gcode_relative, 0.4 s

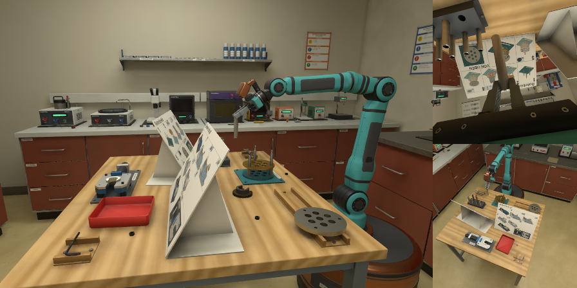R 677 205 1110, 78 26 -57, -32 95 -1, 18. Base. Camera 587 1414 1262, 15 -96 -23, -99 -15 0

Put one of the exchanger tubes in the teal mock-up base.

G91 G1 X-50.5 Y65.1 Z-7.7 A0.1 B0.3 C7.6 S8.9
